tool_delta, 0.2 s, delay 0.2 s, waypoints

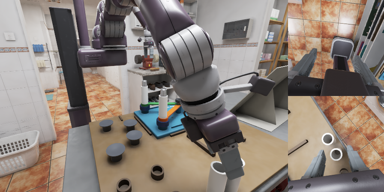R 156 210 217, 42 91 2, 4 0 -100, 54. L 37 55 1195, 0 100 0, 43 0 -90, 94. Base. Camera 1192, -1 32 95, 100 2 0

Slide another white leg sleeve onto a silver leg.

R485499532500500499500 L500500500500500500500 B500500500
